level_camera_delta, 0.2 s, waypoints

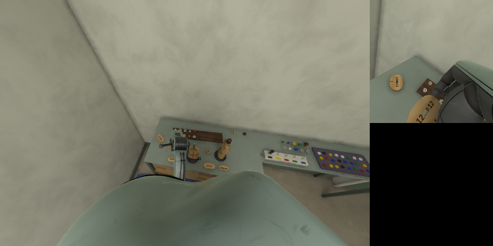R -85 786 405, -17 99 0, -4 0 100, 51, tips 21 6 149, 19 99 150, 8 54 77, -13 52 69. Base. Head -40 54. Camera 994, 0 81 59, 100 0 0

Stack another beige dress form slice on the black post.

R500483500500500500485t500508500i501493500m500500500r500500500 B500500500
